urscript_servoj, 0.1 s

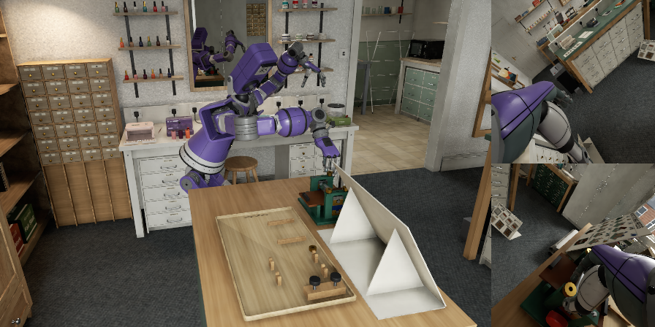R joints 136 57 -101 98 62 -92 91, 580 -343 996, -1 0 -100, 63 -78 -1, 19, tips 13 23 124, 16 71 126, 7 44 68, -10 42 60. L joints 145 77 -61 112 84 -115 47, 402 381 1205, 0 0 -100, -94 -34 0, 96, tips 15 12 123, 21 -106 124, 4 -106 125, -13 -107 122. Torso joints 373. Base. Camera 679 -1718 1580, -29 88 -37, 95 30 -2
servoj([2.3817, 0.9871, -1.7666, 1.7070, 1.0881, -1.6016, 1.5818]) # right
rq_move(205) # right
set_thumb([0.013, 0.023, 0.124]) # right
set_index([0.016, 0.071, 0.126]) # right
set_middle([0.007, 0.044, 0.068]) # right
set_ring([-0.010, 0.042, 0.060]) # right
servoj([2.5357, 1.3485, -1.0685, 1.9532, 1.4711, -1.9986, 0.8230]) # left
rq_move(0) # left
set_thumb([0.015, 0.012, 0.123]) # left
set_index([0.021, -0.106, 0.124]) # left
set_middle([0.004, -0.106, 0.125]) # left
set_ring([-0.013, -0.107, 0.122]) # left
set_torso([0.373])
set_base([0.000, 0.000, 0.0000])

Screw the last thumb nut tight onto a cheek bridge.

servoj([2.3946, 0.9844, -1.7564, 1.7009, 1.0979, -1.6167, 1.5677]) # right
rq_move(215) # right
set_thumb([0.015, 0.026, 0.124]) # right
set_index([0.015, 0.068, 0.126]) # right
set_middle([0.006, 0.044, 0.073]) # right
set_ring([-0.010, 0.041, 0.065]) # right
set_base([0.000, 0.000, -0.0002])
